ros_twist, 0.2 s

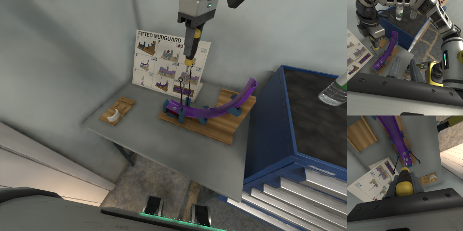R 513 23 1097, 3 10 -99, -90 44 2, 29. L 343 144 1260, 5 -78 -63, -99 -11 6, 25. Base. Head 9 51. Camera 115 12 1264, 62 10 -78, 16 -99 0

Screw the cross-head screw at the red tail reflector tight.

right_twist: {linear: {x: 0.000, y: 0.001, z: -0.001}, angular: {x: 0.04, y: -0.25, z: 2.10}}
right_gripper: {position: 0.019}
left_twist: {linear: {x: 0.000, y: 0.000, z: 0.000}, angular: {x: 0.00, y: 0.00, z: 0.00}}
left_gripper: {position: 0.025}
cmd_vel: {linear: {x: 0.000, y: 0.000}, angular: {z: 0.00}}
head: {pan: 0.00, tilt: 0.00}
